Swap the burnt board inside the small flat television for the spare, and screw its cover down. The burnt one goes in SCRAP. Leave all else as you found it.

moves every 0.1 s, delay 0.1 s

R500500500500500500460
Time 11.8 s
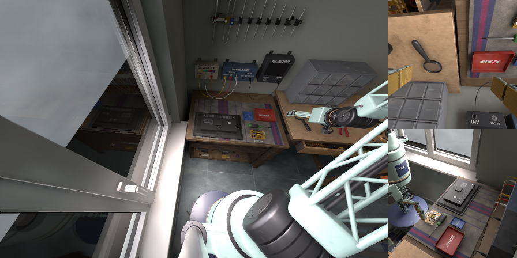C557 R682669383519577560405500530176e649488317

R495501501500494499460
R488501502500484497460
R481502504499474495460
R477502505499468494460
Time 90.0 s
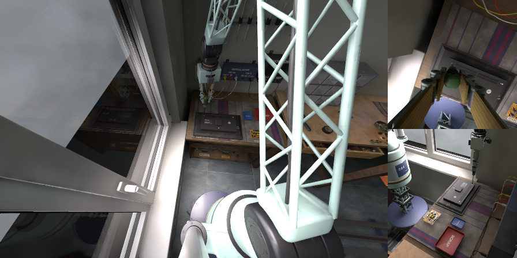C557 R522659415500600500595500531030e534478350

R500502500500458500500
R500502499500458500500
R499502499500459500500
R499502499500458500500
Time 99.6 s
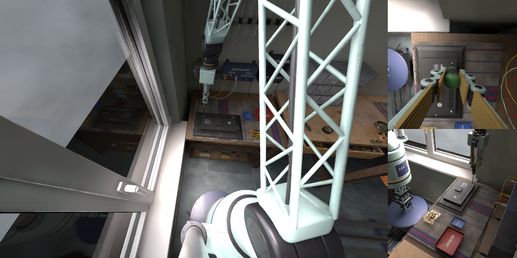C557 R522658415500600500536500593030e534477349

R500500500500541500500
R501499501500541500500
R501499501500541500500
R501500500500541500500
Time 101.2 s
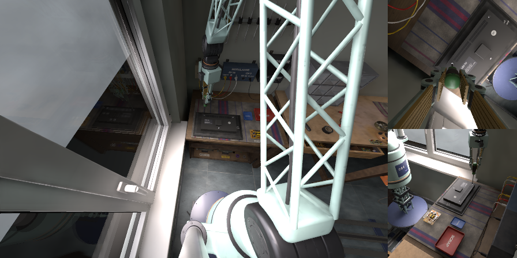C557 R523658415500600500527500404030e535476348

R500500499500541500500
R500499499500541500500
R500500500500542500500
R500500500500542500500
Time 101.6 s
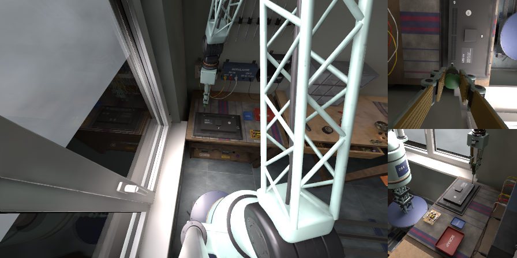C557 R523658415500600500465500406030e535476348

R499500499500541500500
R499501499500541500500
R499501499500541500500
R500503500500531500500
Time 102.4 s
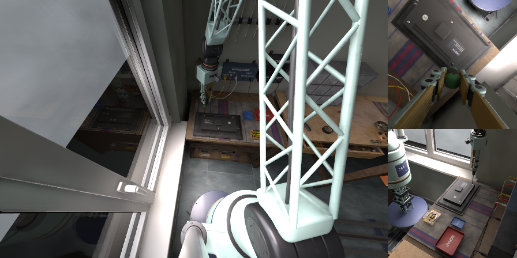C557 R522659414500600500422500438030e534477349

R501502501500458500500
R501502501500458500500
R500502501500458500500
R500502500501458500500
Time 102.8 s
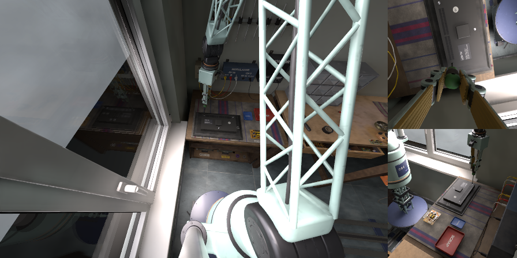C557 R523659415500600500472499404030e535477349

R500502501501458500500
R500502501500458500500
R500502501500458500500
R500502501501457500500
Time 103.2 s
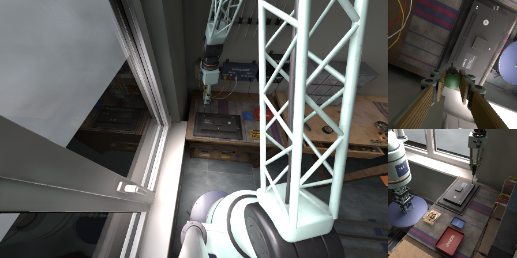C557 R523659415500600499533499405030e535477349

R500502500501458500500
R499502501500458500500
R499502501500458500500
R499502501501458500500
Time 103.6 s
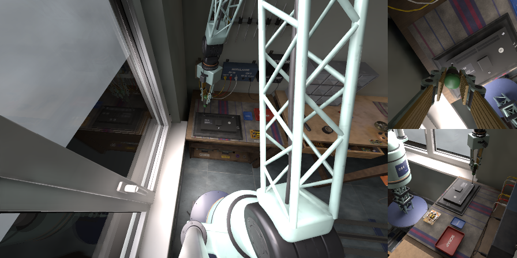C557 R522659415500600499582499442030e535477350

R499502500501458500500
R499502500500458500500
R499502500500458500500
R500502500500458501500
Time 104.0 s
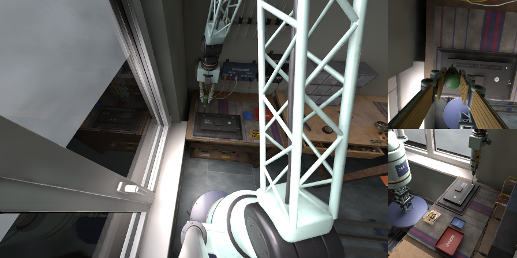C557 R522659415500600500600500500030e534477349

R499502500500458500500
R499502500500458500500
R499502499501458500500
R500502499500458500500
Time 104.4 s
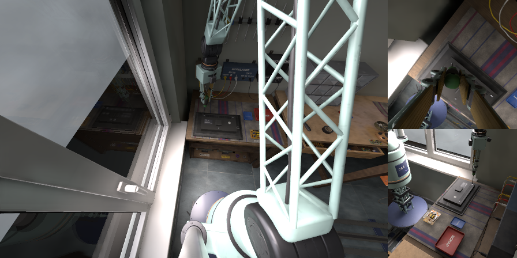C557 R522659415500600500581500558030e534477349

R499502500500458500500
R499502500500458500500
R500502499500458500500
R500502499500458500500
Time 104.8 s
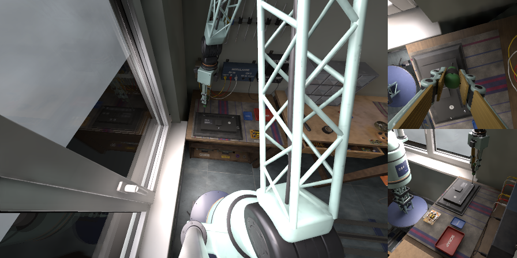C557 R522659415500600500533500594030e534477349

R500502499500458500500
R500502499500458500500
R500502499500458500500
R500502499500458500500
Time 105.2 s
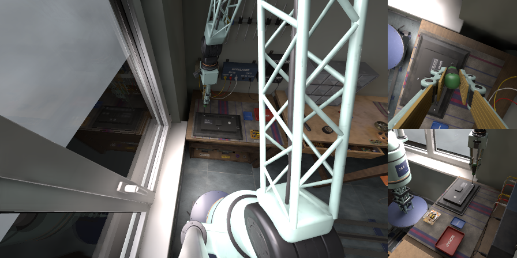C557 R522659415500600500472500596030e534477349

R500502499500461500500
R500502500500475500500
hold
hold
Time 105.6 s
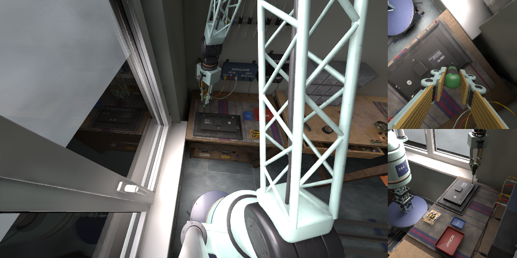C557 R522659414500600500439500579030e534477349

hold
R500499500
R500496500500502500500
R500495500500516500500
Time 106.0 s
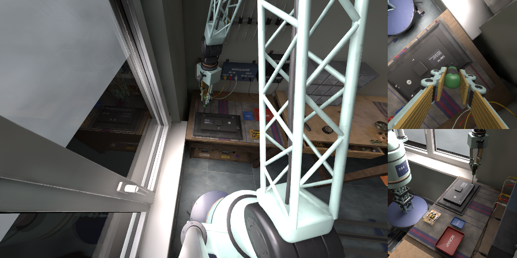C557 R522658414500600500440500580030e534477349

R500497501500533500500
R500499501500541500500
R500500501500541500500
R500500500500541500500
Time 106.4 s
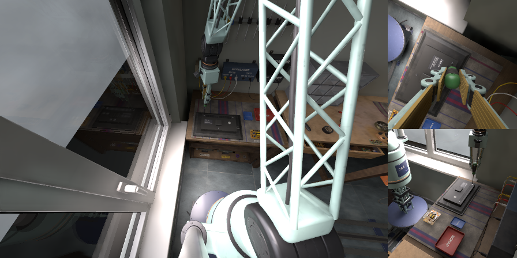C557 R522658415500600500491500600030e534476348

R500500500500541500500
R500500501500541500500
R500500501500541500500
R500500501500542500500
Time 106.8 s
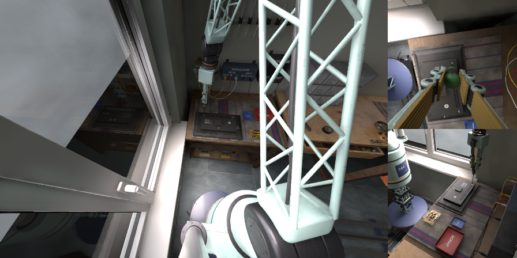C557 R522658415500600500550500586030e534476348

R501499500500541500500
R501499500500541500500
R501500501500541500500
R500500501500542500500
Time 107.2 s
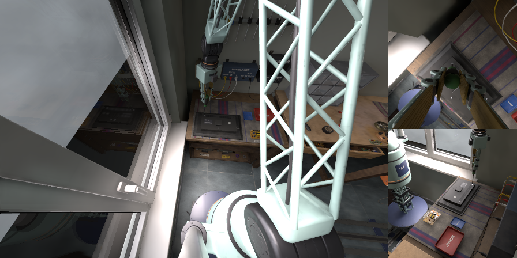C557 R522658415500600500591500541030e534476348

R500500500500542500500
R500500500500542500500
R501500500500541500500
R501500500500541500500
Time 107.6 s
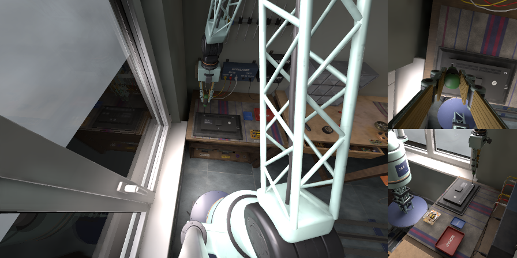C557 R522658415500600500598500479030e534476348

R501499499500541500500
R501500499500541500500
R501500500500541500500
R500500500500542500500
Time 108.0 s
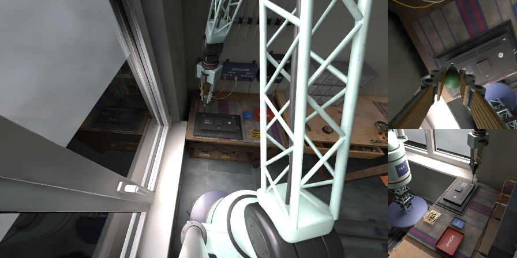C557 R523658415500600500568500426030e535476348

R500499499500542500500
R500500499500541500500
R500500499500541500500
R500500499500542500500
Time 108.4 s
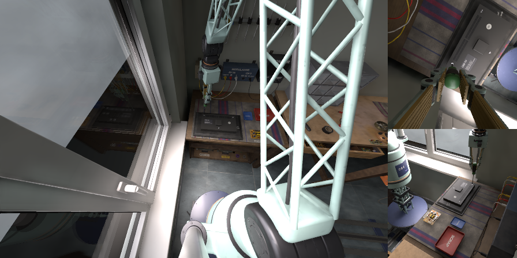C557 R523658415500600500512500401030e535476348

R500499499500542500500
R500500500500541500500
R500500500500541500500
R500500499500541500500
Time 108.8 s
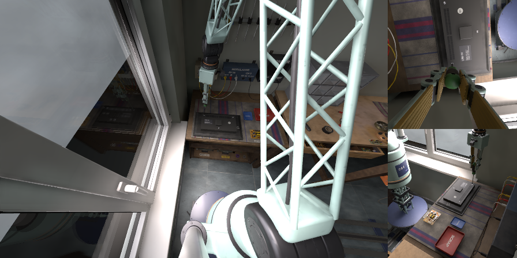C557 R523658415500600500451500413030e535476348

R500500499500542500500
R499502499500542500500
R499503500500531500500
R500505500500511500500
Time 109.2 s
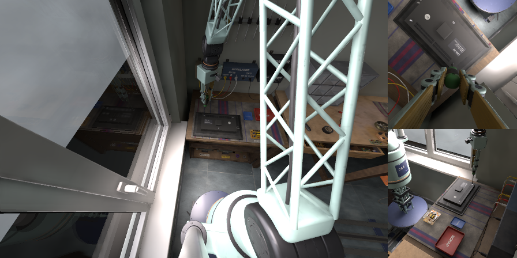C557 R522658414500600500414500450030e535476348

R500504500500489500500
R501503500500472500500
R500502500500462500500
R501502501500458500500
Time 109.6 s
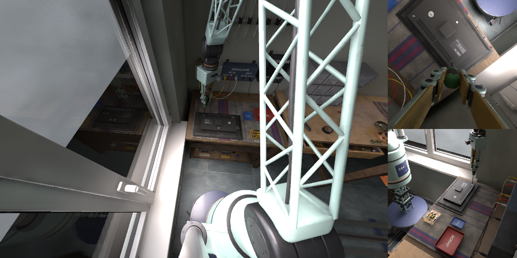C557 R523659414500600500426500432030e535477349

R500502501500458500500
R500502501500458500500
R500502500501458500500
R500502500501458500500
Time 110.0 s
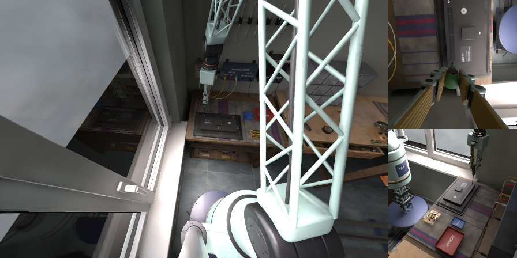C557 R523659415500600500487500401030e535477349

R500502501500458500500
R500502501500458500500
R500502501500457500500
R500502500501458500500
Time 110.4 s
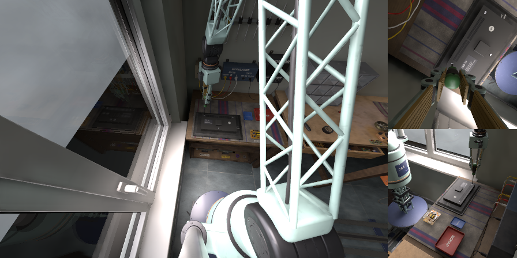C557 R522659415500600500547500412030e535477350

R500502501500458500500
R499502501500458500500
R499502501501458500500
R499502500501458500500
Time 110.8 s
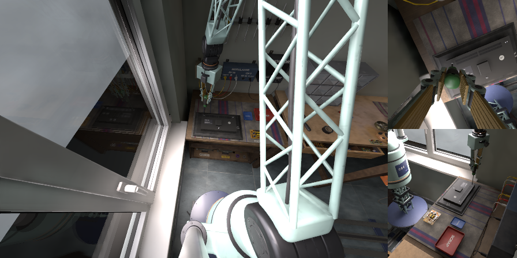C557 R522659415500600500589500455030e534477349

R499502500501458500500
R499502501500458500500
R499502500500458500500
R499502500500458500500
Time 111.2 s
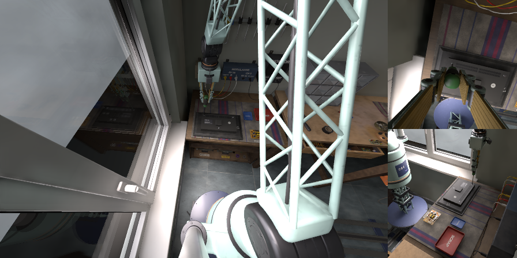C557 R522659415500600500599500515030e534477349

R500502500500458500500
R500502500500458500500
R500502500500458500500
R499502499501458500500
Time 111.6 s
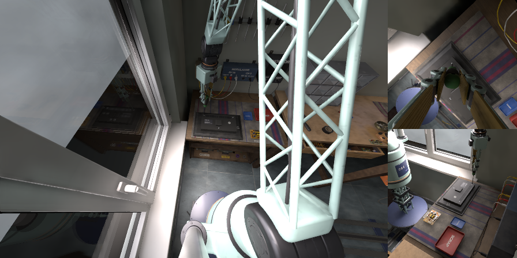C557 R522659415500600500572500570030e534477349

R499502499500458500500
R500502499500457500500
R500502499500458500500
R500502499500458500500
